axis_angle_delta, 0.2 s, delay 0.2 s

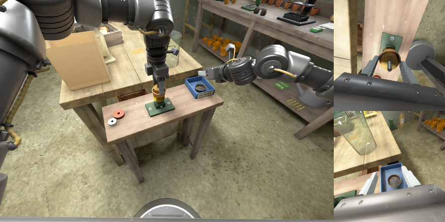R 695 -190 138, 80 29 -52, 34 -94 0, 66. L 585 40 132, 0 0 -100, -91 -41 0, 60. Camera 128 1 501, 66 1 -76, 1 -100 0

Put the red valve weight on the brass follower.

right position: 0.0 0.0 0.0
left position: -0.1 0.5 2.7; rotation: 0.15 0.08 0.99 0.3
